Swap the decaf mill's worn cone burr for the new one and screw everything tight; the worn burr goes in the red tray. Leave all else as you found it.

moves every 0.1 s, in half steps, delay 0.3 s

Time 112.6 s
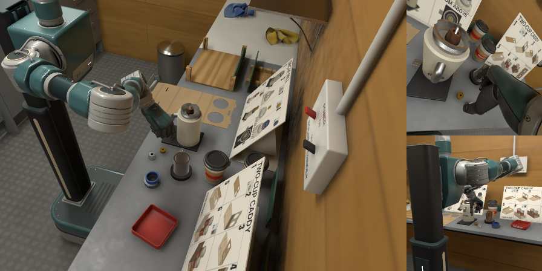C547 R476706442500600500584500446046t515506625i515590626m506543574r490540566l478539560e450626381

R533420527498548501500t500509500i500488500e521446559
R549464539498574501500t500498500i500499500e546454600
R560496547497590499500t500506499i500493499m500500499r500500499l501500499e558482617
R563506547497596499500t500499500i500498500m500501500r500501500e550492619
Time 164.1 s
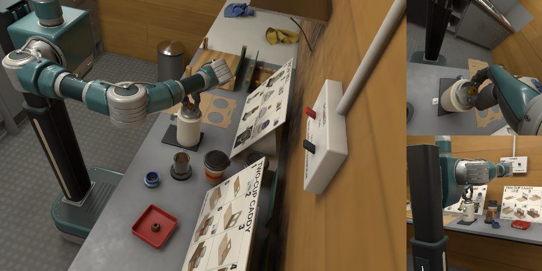C547 R500686460500600500433500575025t515526624i525566625m505567625r490543556l478542551e458632393

R499498503498384501500r500498503e512468580
R499498503498386501500r500499503e505448566
R498498501499386498500l500500501
R497498499499386498500
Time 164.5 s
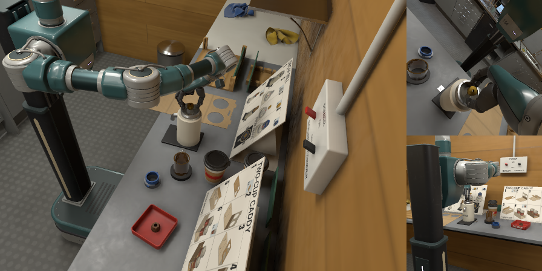C547 R500687460500600501401500490036t515520624i524572625m506572625r490540563l478540557e464632412

R499500498500386500500r500501501e498486497
R500500500498386501500r500501501l501499501e497494481
R498500501500386500500e493494463
R499498503500386500500e483454461
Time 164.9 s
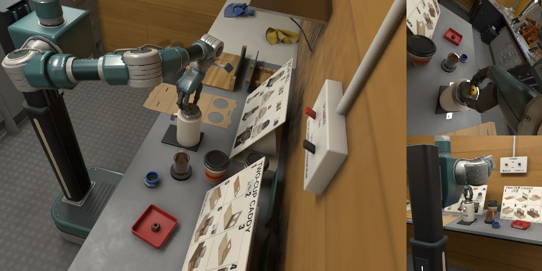C547 R500686460500600500441500419036t515521624i524572625m506572625r490539565l478540558e464623420

R498498501500386500500e477436458
R496498500500386500500
R496500500501388502500
R498500501501388502500
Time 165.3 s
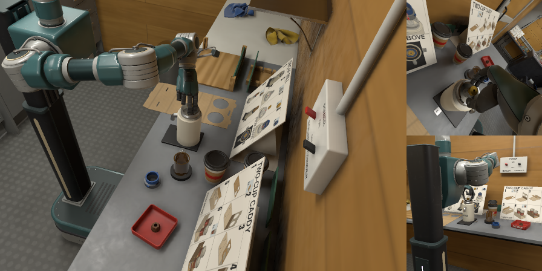C547 R501687460500600500520500402036t515521624i524572625m506572625r490540566l479539559e463619414

R498500501503386501500e457488410
R497500502503386501500
R497498502503388501500
R499498503503396501500
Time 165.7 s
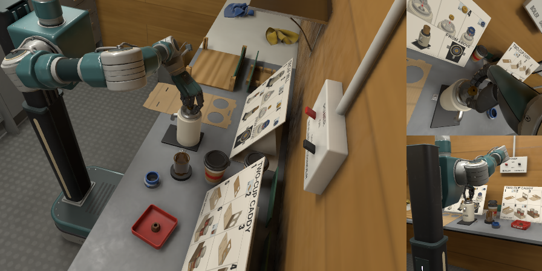C547 R500687460499600499586500449036t515521624i524572625m506572625r490540566l479539559e457611400

R501500502503404501500
R501502502503416501500e470508457
R501500502503430501500
R501498502502454499500
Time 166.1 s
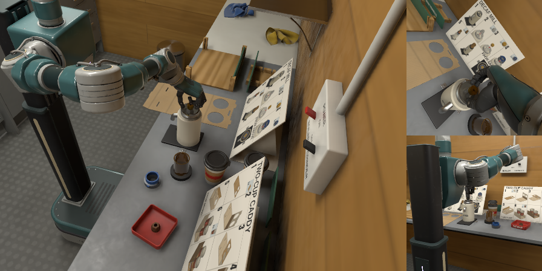C547 R500686460499600499598501517036t515521624i524572625m506572625r490540566l479539559e447612382

R501500502502480499500
hold
hold
Rt500502500i500499500m500497500
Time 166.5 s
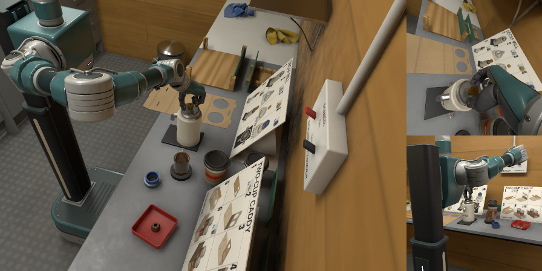C547 R500686460500600499576500565036t515521624i524572625m506572625r490540566l479539559e443613376

Rt500504500i500497500m500495500
Rm500495500
R498500501500502500500t500503500i500497500m500495500
Rt500503500i500497500m500495500
R497500504500502500500i500497500m500495500
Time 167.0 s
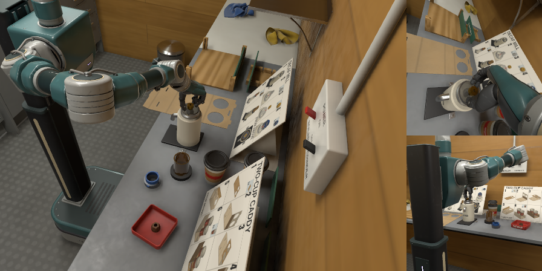C547 R500686460500600500576500565032t515522624i524570625m506569625r490540566l479539559e443613375

R497498504500504500500t500503500i500497500m500495500
R497498504498508501500t500503501i500497501m500500499
R497500502498526501500t500503500i500497500m500501499
R497502502498546501500t500504500i500495500
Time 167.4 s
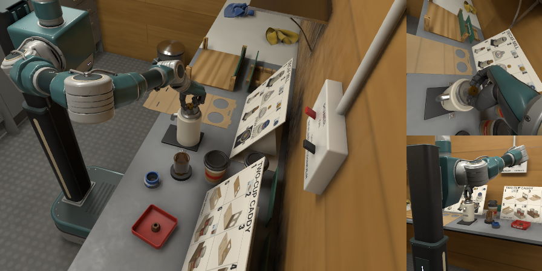C547 R500686460500600500577500564025t515526624i524567625m506564625r490540566l479539559e443613375

R497500504499574498500t500505500i500495500e524514523
R499500503499596498500i500499500
R501500502499608498500t501508497i499496498m500495498r500500499
R501500502497612499500t502518493i498491496m499489496r500500497l500500498
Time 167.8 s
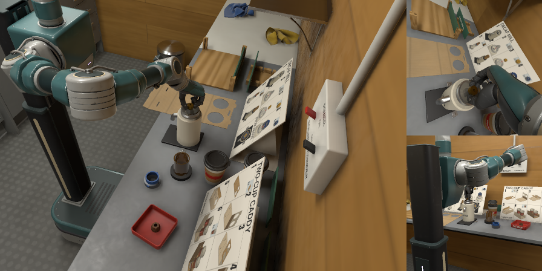C547 R500687460499600500587501549020t515529624i524563625m507565625r490540566l479539559e444612377

R501498502497616499500t503527489i497486495m499486494l501500497
R500498500497616499500t503526490r500500497e545502594
R500496500497614499500r500500497l501501497e536498594
R498496501497614499500m500488495r500500497
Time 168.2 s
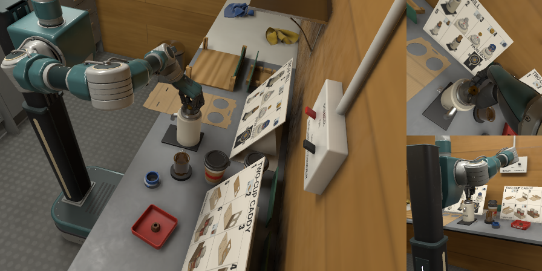C547 R500687460499600500597501477016t515531624i524562625m506564625r490540565l479539559e452613389

R498496501497614499500r500500497l500500498e529536569
R498496501497614499500r500501497l500500498e527568549
R497498499498614501500e520554544
R496498500500612500500r500501498l500501498e510516543
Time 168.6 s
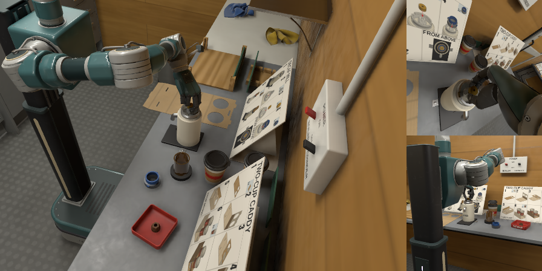C547 R500687460500600500548500412015t515532624i523561625m506563624r490540561l479540555e460614408

R496498500497612499500e504500537
R496496500497614499500e504508523
R496498500499614498500i498487495r499501499l500501499
R496498500499612498500
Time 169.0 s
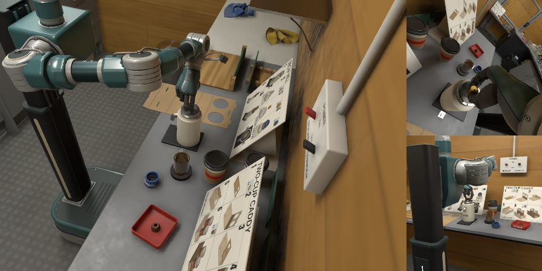C547 R501687460499600500477500403015t515532624i523561625m507564625r490541558l479540553e464623418

R494498501500612500500
R495498503500614500500r500502499
R495498503499614498500
R495498503499612498500
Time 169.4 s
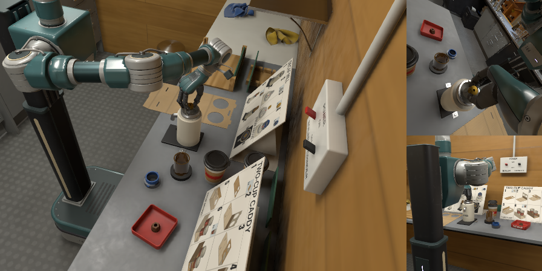C547 R501687460500600499408500461015t515532624i524561625m507563625r490542557l478541551e465626419

R495498503501614497500
R496498505501614497500
R496498505501614497500
R496500505500612500500
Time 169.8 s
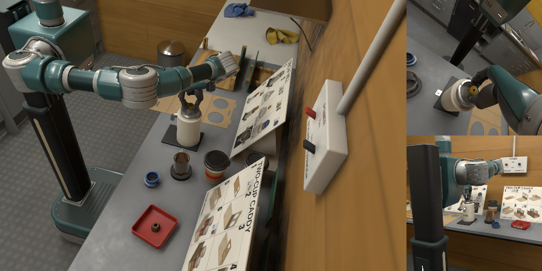C547 R500687460500600499409500541015t515532624i524561625m507563625r490543556l478542551e462629404

R496498505502594499500
R496498505501568497500
R497498506501538497500
hold
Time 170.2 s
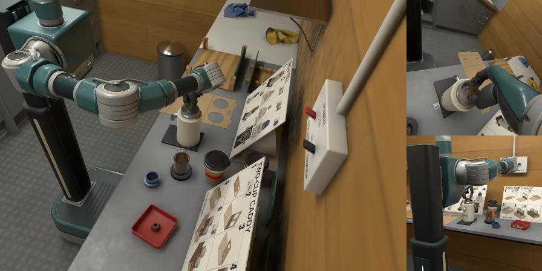C547 R500687460499600499469501595015t515532624i524561625m507563625r490543556l478542551e452625384

hold
R497498504
Rt503522492i499491497m499490496
R497498504499496498500t501509498i499496499m500496499
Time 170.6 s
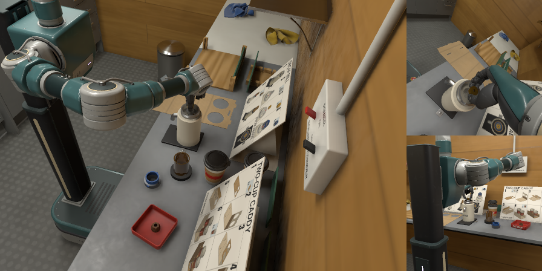C547 R500687460499600500501500600015t514531624i524560625m507563625r490543556l478542551e448621379

R497498504499492498500t500499500i500501500m500501500
R497500504499476498500t500499500
R497500504500456500500t500499500i500502500m500502500
R499500503500426500500t500499500i500502500m500502500
R501500502500400500500t500495499i500505500m500505500r500499501l500500501
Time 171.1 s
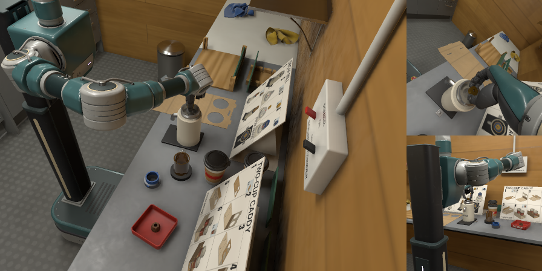C547 R500687460499600500499500600018t514530624i524561625m506564625r490543556l478542551e448621379

R500500504500386500500t500491499i500509500m500507500r500498503
R498500505500384500500t500493500m500505500r500497504l501498505
R496500502500384500500t500497500r500498506l500499503
R497500499498384501500r500499504l501497504
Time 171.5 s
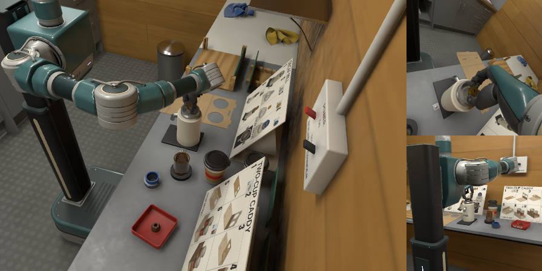C547 R500686460500600500452500588024t515527624i524564625m506567625r490543556l478542551e455627388

R498498501498384501500l501498503
R499498503498384501500r500500502
R499500503498384501500r500500502e505470563
R498500501497384499500r500500502l500501501
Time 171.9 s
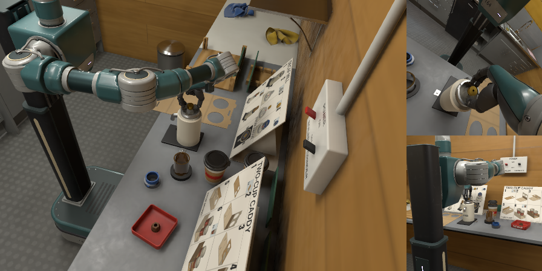C547 R500687460500600501406500533036t514520624i524572625m506572625r490540562l478540555e463630408

R497498499497386499500r500500502
R497498499500386500500l500501501e497480499
R499498498500386500500l500500501e496494477
R498500501500386500500e493496463
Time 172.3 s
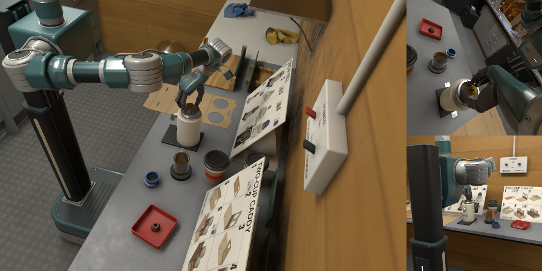C547 R500687460500600500418500443036t515521624i524572625m506572625r490540564l479538558e465625420

R499500503500386500500e486464462
R499498503500386500500e476432461
R496496500500386500500
R496500500501388502500
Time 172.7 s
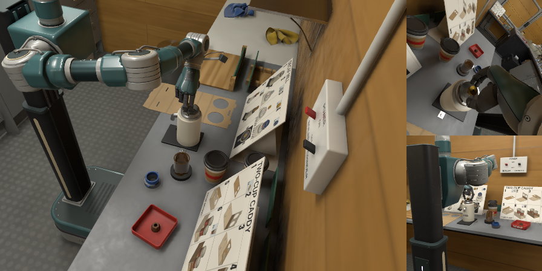C547 R500687460500600500477500403036t515521624i524572625m506572625r490540566l479539559e464622416

R498500501501388502500
R498500501501386502500
R498500501503386501500
R497500502503388501500e450508406
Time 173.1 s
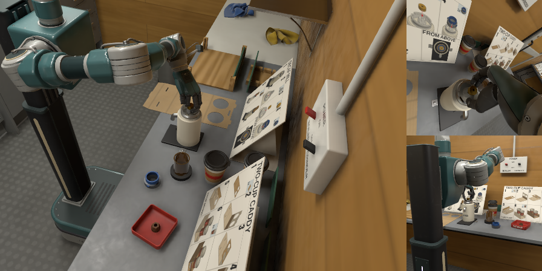C547 R500687460500600500565500424036t515521624i524572625m506572625r490540566l479539559e458611405

R498500501503396501500
R499500503503404501500
R499502503503414501500
R501500502503428501500
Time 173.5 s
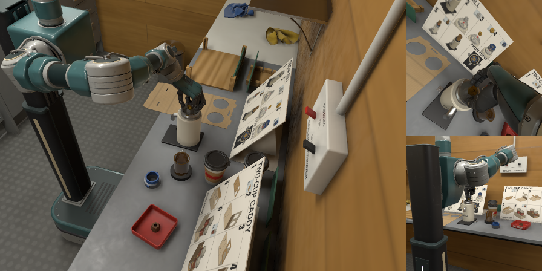C547 R500687460499600499599501486036t515521624i524572625m506572625r490540566l479539559e450611386

R503498501503450501500e487502484
R501498502502476499500
hold
hold
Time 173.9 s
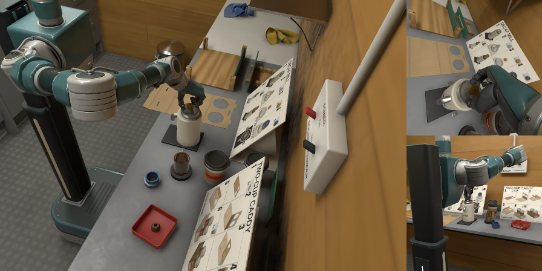C547 R500687460499600499582501557036t515521624i524572625m506572625r490540566l479539559e443613376

hold
Rt500504500i500496500m500496500
R499500503500502500500
R499500503i500496500m500496500
R499500503500502500500t500503500i500496500m500496500
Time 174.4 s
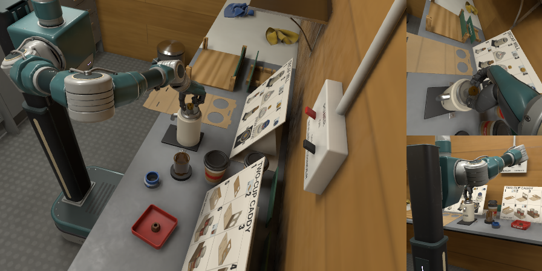C547 R500687460500600500576500565036t515521624i524572625m506572625r490540566l479539559e443613375

Ri500496500m500496500
R499500503500502500500t500503500i500496500m500496500
R499500503500504500500t500503500i500496500m500495500
R497500502500510500500t500503500i500496500m500495500
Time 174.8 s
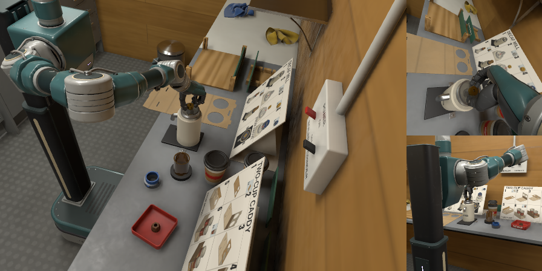C547 R500687460500600500577500564027t515525624i524567625m506567625r490540566l479539559e443613375

R497500502498526501500t500503500i500496500m500501500
R497500502498546501500t501503499i499498499m500497498e511500512
R497500502497572499500t502513496i498493497m499491496r500501498l500501498e523516521
R498500501499594498500t503522493i498489496m499486495r500500497l501500497
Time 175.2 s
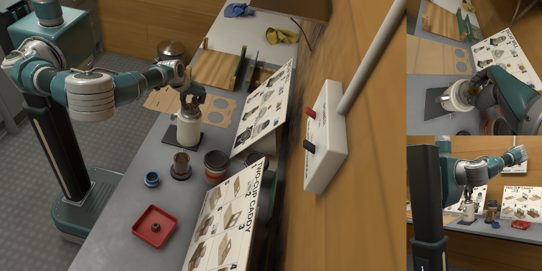C547 R500687460500600500578500562020t515528624i524563625m506563626r490540566l479539559e443613376

R499498503499604498500t502519494m499487495r500500497l501501497
R499498503497606499500t502521493i498487496m500488495r500500497l501501497
R499498503497608499500t502523491i497486495m500487494r500500497
R498498501497608499500i497487495r500500497l500500498
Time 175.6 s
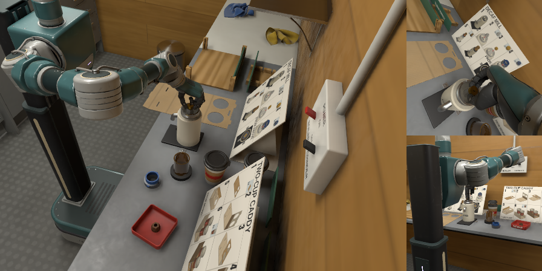C547 R500687460499600500598501518016t515531623i524562625m506562625r490540564l479539558e447614381

R498498501497606499500r500500497l500500498e538500589
R498498501497606499500t501524491l500500498
R498496501497606499500r500501497l500501498
R498496501500606500500e525544557
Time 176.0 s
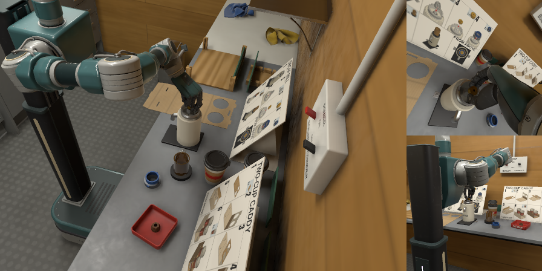C547 R500687460500600500582500443015t516531623i524561625m506561625r490540560l479540554e457614398

R498498501499606498500e522562545
R497498502497606499500r499501499l500501499e514540542
R497498502498606501500e507508542
R497498502499604498500e504498532
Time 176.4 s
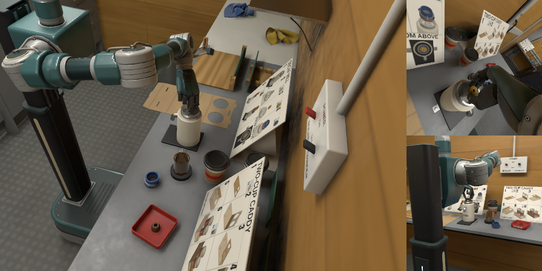C547 R500687460500600500519500402015t515531624i524561625m506561625r490541557l479541552e462618413

R497498502499604498500r500502499
R497498502500606500500
R497498502500606500500
R497498502499606498500e497532461
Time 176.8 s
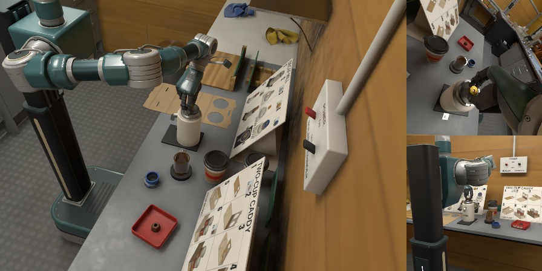C547 R500687460499600500453500412015t515531623i524561625m506561625r490542556l478542551e464623420

R497498502499606498500t500520493i498489496m500489495
R497498502500606500500t499515495i498491497m500491496
R495498503500604500500
R497500504499606498500
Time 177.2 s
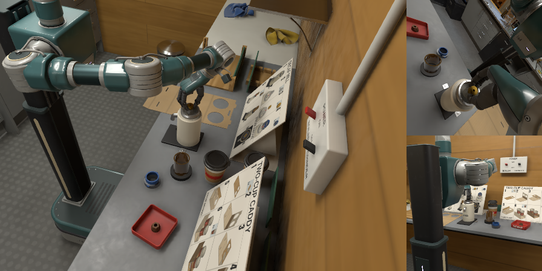C547 R500687460500600500402500479015t515531624i524561625m506561625r490543556l478542551e465629416

R497500504499606498500e465510407
R497498504500604500500
R497498504500592500500
R497500504500578500500
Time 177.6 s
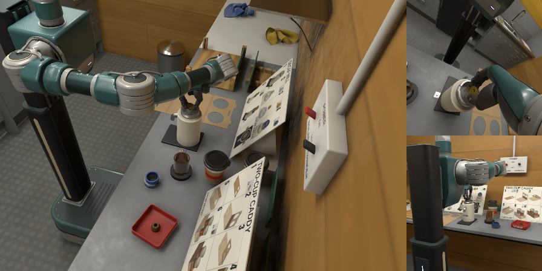C547 R500687460500600500411500545016t514530624i524561625m506561625r490543556l478542551e461631400

R499500503502560499500t503519494
R499498503502544499500
R499498503500532500500
R499498503500522500500
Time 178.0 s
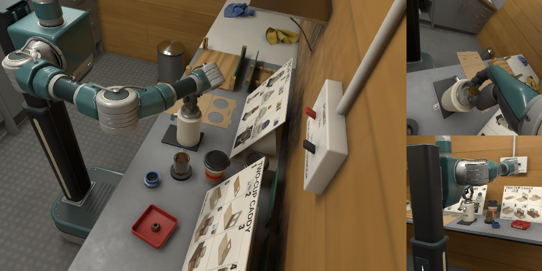C547 R500687460500600499461501592016t513530624i524560625m506561625r490543556l478542551e453630384

hold
R499498503499504498500
Rt504520494i498491497m500490496
R499498503500500500500t505523492i498490496m500489495
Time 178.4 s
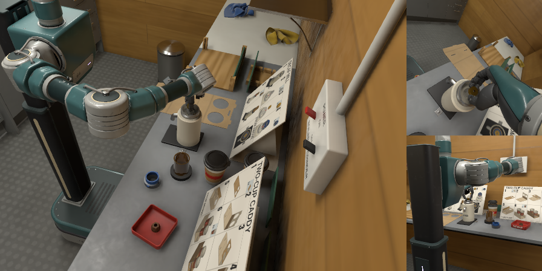C547 R500687460499600500492500600016t513530624i524560625m506561625r490543556l478542551e449627379

Rt505525491i498488496m499487494
hold
hold
hold
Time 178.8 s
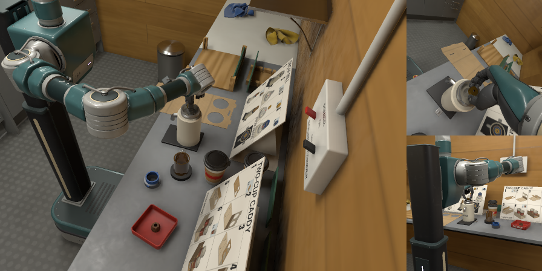C547 R500687460500600500494500600016t513530624i524560625m507561625r490543556l478542551e449627378

R497500504500518500500
R497500504499532498500
R497498504499528498500
R499498503500516500500t505522492i497490496m500489495
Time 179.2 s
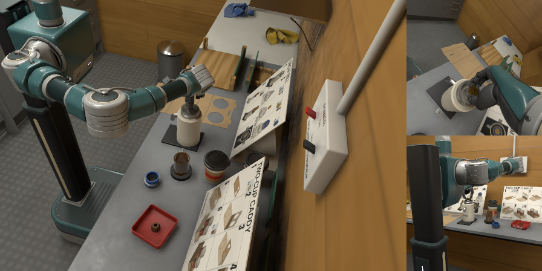C547 R500687460500600500494500600015t514530624i524560625m506561625r490543556l478542551e449627378

R499500503t506525491i497489496m500488494
hold
Ri498488495
hold
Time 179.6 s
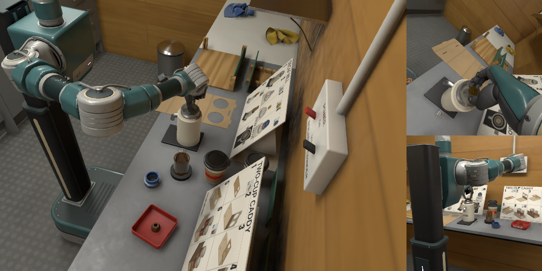C547 R500687460500600500510500599015t513530624i524560625m505561625r490543556l478542551e446624376

hold
R499498503500498500500t503513496i499494498m500494497
R499498503500492500500t499500500i499500500m500499500
R497500504500476500500t500499500i500501500m500501500
R497500504500456500500t500499500i500501500m500501500
R498500501500434500500t500499500i500502500m500502500
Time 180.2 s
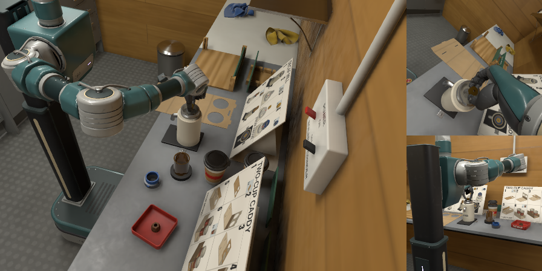C547 R500687460500600500512500599015t514530624i524560625m506561625r490543556l478542551e446624376

R498500501500420500500t500498500i500503500m500503500
R499500503498414501500t500492500i500509500m500510499r500498504l500499503
R499498503498412501500t501494500
R497498504500410500500i500506500m500505500r500498507l501498506
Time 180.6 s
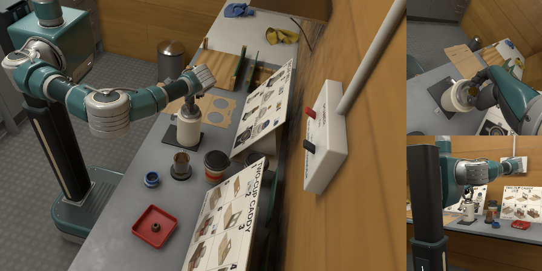C547 R500687460500600500488500599020t514528624i524562625m506563625r490543556l478542551e450629380

R497500504500412500500r500500504l500499503
R499500503498424501500r500500503l500500503
R499498503498440501500r500500502l500500502
R498498501498466501500r500500502
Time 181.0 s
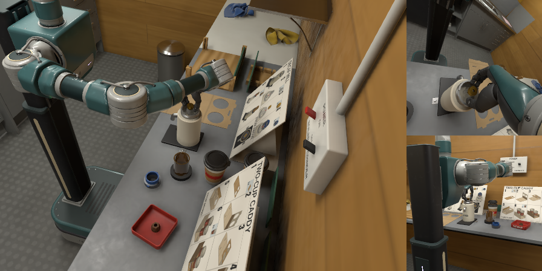C547 R500687460500600500432500573035t514521624i524570625m506572625r490541559l478541554e459633395

Rm501500500r500500502
R497500499499498498500l501500501
R498500501r500499501
Rl500499501
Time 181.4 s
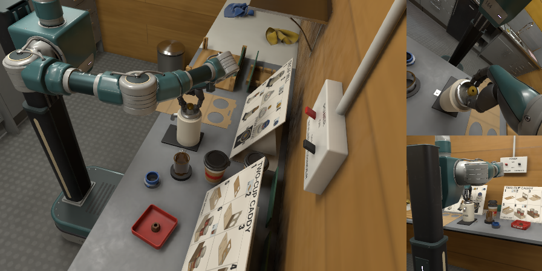C547 R500687460499600500405499530036t515521624i524572625m506572625r490541564l478540558e463633406

Rt500502500i500498500m500498500l500499501
Rt500504500i500496500m500495500
Ri500496500
R499500503498502501500t500503500i500496500m500495500
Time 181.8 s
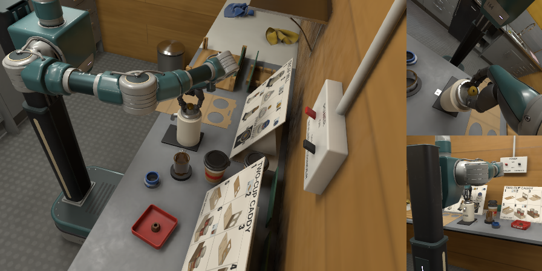C547 R500687460500600500404500529036t515521624i524572625m507572625r490540566l479539559e463633406

Rt500503500i500496500m500495500
R497500502500502500500i500496500m500495500
Rt500503500i500496500m500495500
R498498501500504500500t500503500i500496500m500495500
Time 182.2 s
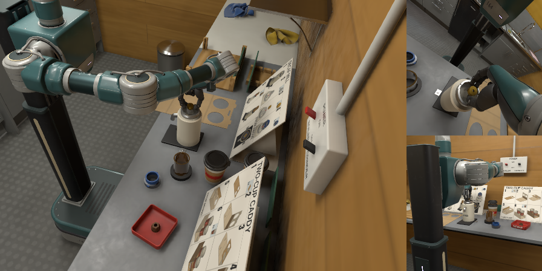C547 R500687460500600500405500530026t515525624i524567625m507566625r490540566l479539560e463633406

R499500503500510500500t500499500i500496500m499500500
R498500501500526500500i500496500
R498500501499542498500t501505499i499498499m500496498
R498500501499554498500t502516496i498494498m500491497r500500498l501501498
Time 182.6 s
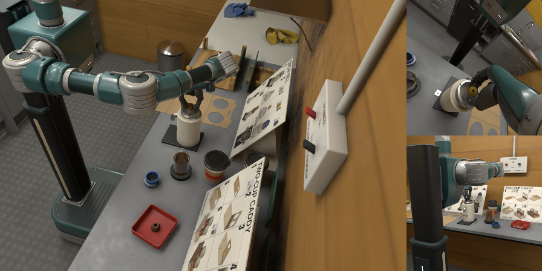C547 R500687460500600500405500531020t515527624i524562625m507562626r490540566l479539560e463633406

R499500503500560500500t502522493i498491496m500488495r500500497
R499498503500562500500t503523492i498490496m499487494r500500497l501500497e474494446
R499498503500558500500t504524492i498489496m499485493r500500497l500500497
R499498503499548498500t506525491m499484493r500500497
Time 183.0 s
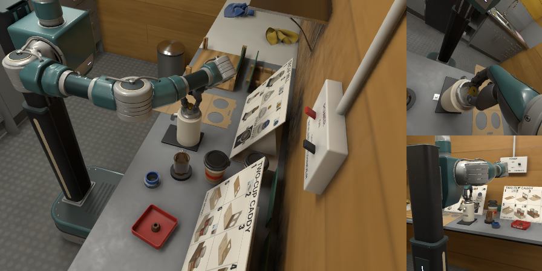C547 R500687460500600499420500560017t514529624i524560625m506562625r490540565l479539559e460633399

R499498503502534499500r500500497l500500498
R499498503502518499500t508525491r500500497l500501498
hold
Rt509525491r500501498l500501498
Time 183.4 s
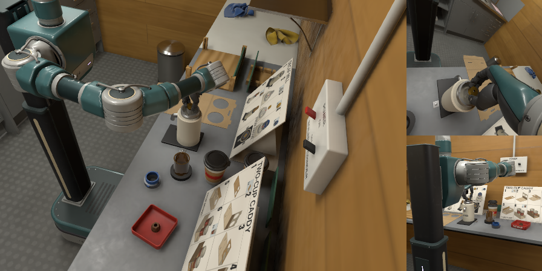C547 R500687460499600499446500584015t512530623i524559624m507561625r490540561l479540556e456632389

hold
R499498503500504500500
R499500503499518498500r500501498l500501498
R499500503499530498500
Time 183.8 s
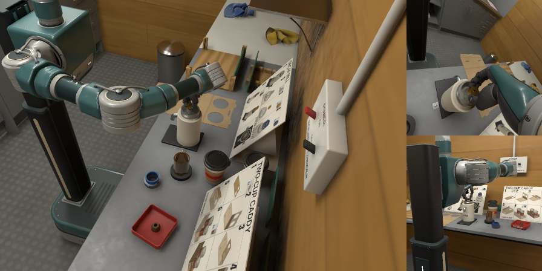C547 R500687460500600500453500588015t512530623i524559625m507561625r490541558l478541553e455632387

R499498503500526500500
R499498503498516501500t510526490r499502499
R499500503498508501500
R499500503500504500500
